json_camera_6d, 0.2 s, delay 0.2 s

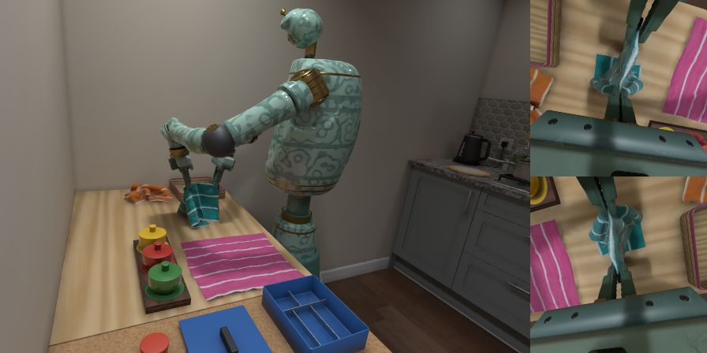R -194 29 1223, -33 93 15, -45 -30 84, 9. L -286 32 1182, 13 91 40, 44 31 -84, 2. Base. Camera 537, 10 -95 -28
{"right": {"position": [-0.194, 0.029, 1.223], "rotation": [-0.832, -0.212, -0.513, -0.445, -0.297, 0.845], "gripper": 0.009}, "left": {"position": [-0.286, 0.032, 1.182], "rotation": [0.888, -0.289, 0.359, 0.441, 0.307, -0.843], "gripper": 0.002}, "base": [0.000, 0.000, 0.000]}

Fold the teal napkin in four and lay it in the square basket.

{"right": {"position": [-0.191, -0.001, 1.214], "rotation": [-0.832, -0.210, -0.513, -0.445, -0.298, 0.845], "gripper": 0.005}, "left": {"position": [-0.283, 0.001, 1.172], "rotation": [0.887, -0.291, 0.358, 0.441, 0.305, -0.844], "gripper": 0.000}, "base": [0.000, 0.000, 0.000]}
